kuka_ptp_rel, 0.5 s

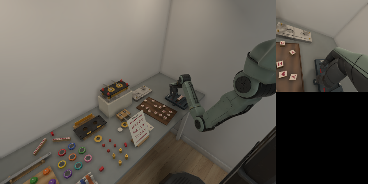R joints 25 13 104 -4 -86 6, 580 -228 112, -8 4 -100, 84 -53 -9, 15, tips 20 33 149, 21 81 150, 8 53 89, -13 48 79. Torso joints 754. Base. Camera 3 678 931, 59 -52 -62, -62 -78 5

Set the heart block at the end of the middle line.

PTP_REL {A1 -15.52, A2 -0.99, A3 -0.85, A4 -20.74, A5 -6.87, A6 35.44}
GRIP(15.2)
